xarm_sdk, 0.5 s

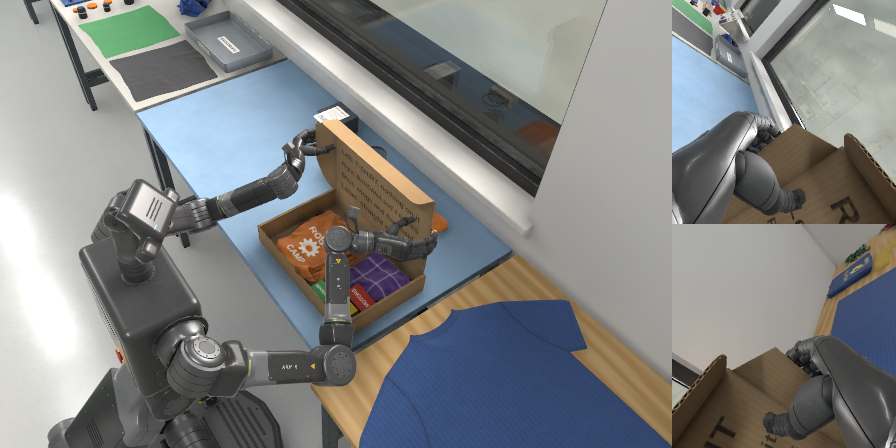R 680 -167 297, 99 10 -9, 10 -100 1, 62, tips 15 10 124, 21 88 125, 4 87 125, -13 87 121, -28 88 109. L 674 269 296, 99 -7 -9, -7 -100 1, 62, tips 15 -10 125, 21 -88 125, 4 -85 125, -12 -89 121, -27 -84 109. Base. Camera -72 -850 1385, 39 55 -74, 82 -57 1
right.set_servo_cartesian([679.7, -167.4, 297.3, 175.4, -84.9, 10.2])
right.set_gripper_position(550)
right.move_thumb(14.7, 10.2, 124.3)
right.move_index(21.2, 87.6, 125.1)
right.move_middle(3.8, 87.0, 125.0)
right.move_ring(-12.6, 87.0, 121.4)
right.move_little(-27.5, 88.2, 109.0)
left.set_servo_cartesian([674.2, 269.4, 296.4, 176.0, -84.9, 0.1])
left.set_gripper_position(545)
left.move_thumb(14.9, -9.8, 124.5)
left.move_index(21.2, -87.8, 124.9)
left.move_middle(3.8, -84.8, 125.1)
left.move_ring(-12.3, -89.1, 121.5)
left.move_little(-26.7, -83.9, 109.4)
base.move(0.0, 0.0, 0.0)

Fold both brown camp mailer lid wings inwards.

right.set_servo_cartesian([678.5, -162.7, 297.2, 175.1, -84.9, 11.5])
right.set_gripper_position(524)
right.move_thumb(14.8, 9.3, 124.3)
right.move_index(20.7, 82.2, 126.0)
right.move_middle(3.8, 84.1, 125.1)
right.move_ring(-12.6, 83.0, 121.4)
right.move_little(-27.5, 86.2, 109.0)
left.set_servo_cartesian([672.6, 264.0, 296.1, 176.0, -84.9, -0.9])
left.set_gripper_position(520)
left.move_thumb(15.0, -9.0, 124.5)
left.move_index(21.1, -80.1, 125.0)
left.move_middle(3.8, -83.9, 124.9)
left.move_ring(-12.5, -78.8, 120.8)
left.move_little(-28.0, -86.9, 109.3)
base.move(0.1, 0.2, 0.0)
